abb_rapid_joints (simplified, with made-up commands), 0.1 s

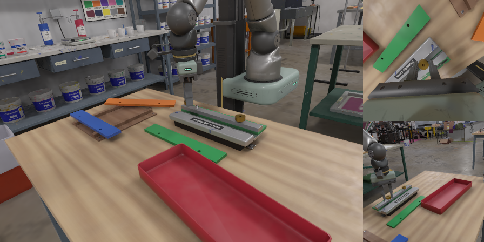R joints 92 26 5 104 -2 51 -137, 56 -499 88, 0 0 -100, -77 64 0, 27. Torso joints 335. Base. Camera 512 -961 341, -66 61 -44, 71 70 -9
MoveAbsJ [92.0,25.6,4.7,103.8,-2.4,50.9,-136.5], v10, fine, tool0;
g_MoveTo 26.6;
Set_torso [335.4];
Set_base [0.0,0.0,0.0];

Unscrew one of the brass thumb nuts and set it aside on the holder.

MoveAbsJ [87.6,28.8,-0.8,101.7,0.4,49.3,-115.9], v300, fine, tool0;
g_MoveTo 0.0;
Set_base [-0.2,0.0,0.0];
